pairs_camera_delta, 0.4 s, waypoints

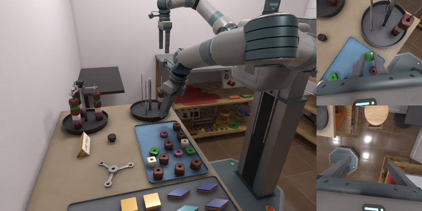R 35 -357 1309, 0 90 44, -25 -43 87, 128. L 24 31 896, -28 77 58, 54 -37 75, 30. Base. Camera 496, 1 -90 -44

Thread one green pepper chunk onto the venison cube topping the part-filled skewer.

R: position x=+0 y=+0 z=+1 rotation rx=-0.1 ry=+0.0 rz=+0.0 | L: position x=-4 y=-115 z=+12 rotation rx=-0.3 ry=+2.0 rz=+0.9 grip=-3 | base forward=+0 left=+0 turn_left=+0.0
